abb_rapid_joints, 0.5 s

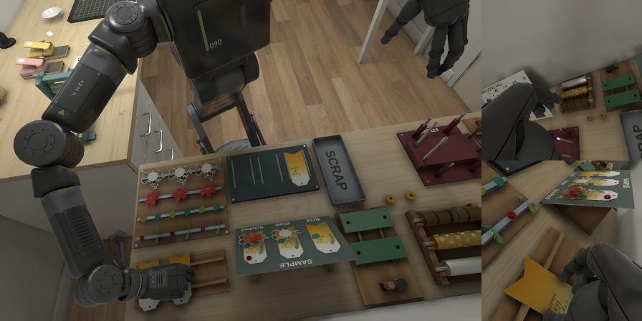R joints 71 58 -95 56 134 -61 -91, 490 -419 24, 0 0 -100, 34 94 0, 27, tips 16 17 124, 15 75 125, 6 43 72, -10 40 64, -21 39 58. L joints 105 53 -70 114 79 -97 58, 441 212 401, 0 0 -100, -100 0 0, 96, tips 15 12 123, 21 -106 124, 4 -106 125, -13 -107 122, -28 -104 102. Torso joints 376. Base. Camera 664 -251 747, -48 18 -86, 49 87 -9
T_ROB_R: MoveAbsJ [71.0,58.0,-94.8,56.1,133.9,-61.4,-90.8], vmax, fine, tool0;
T_ROB_R: g_MoveTo 27.5;
T_ROB_R: Set_thumb [15.5,16.8,123.9];
T_ROB_R: Set_index [15.5,75.3,124.6];
T_ROB_R: Set_middle [6.4,43.2,72.1];
T_ROB_R: Set_ring [-9.8,40.0,63.7];
T_ROB_R: Set_little [-21.1,39.4,57.6];
T_ROB_L: MoveAbsJ [105.0,52.8,-69.9,113.8,78.8,-97.2,58.1], vmax, fine, tool0;
T_ROB_L: g_MoveTo 96.0;
T_ROB_L: Set_thumb [15.1,12.0,123.1];
T_ROB_L: Set_index [21.1,-105.7,124.2];
T_ROB_L: Set_middle [4.0,-106.2,125.3];
T_ROB_L: Set_ring [-12.5,-106.9,121.6];
T_ROB_L: Set_little [-28.1,-104.4,102.2];
Set_torso [376.1];
Set_base [0.0,0.0,0.0];

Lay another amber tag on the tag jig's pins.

T_ROB_R: MoveAbsJ [70.9,57.9,-94.8,55.9,134.0,-61.4,-91.0], vmax, fine, tool0;
T_ROB_R: g_MoveTo 8.9;
T_ROB_R: Set_thumb [15.6,23.8,123.7];
T_ROB_R: Set_index [15.4,69.3,124.6];
T_ROB_R: Set_middle [6.4,43.3,66.3];
T_ROB_R: Set_ring [-9.8,39.9,59.2];
T_ROB_R: Set_little [-21.0,40.5,53.6];
T_ROB_L: MoveAbsJ [105.0,52.7,-69.9,113.8,78.8,-97.2,58.1], vmax, fine, tool0;
Set_base [0.0,0.1,0.0];
